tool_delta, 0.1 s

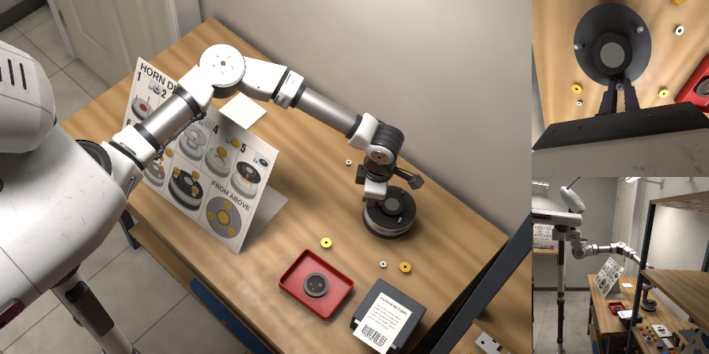R 228 1310 739, 0 100 0, -21 0 -98, 13. Base. Camera 2195, -1 85 52, 100 1 0

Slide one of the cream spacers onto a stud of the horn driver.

R500500503500500500496
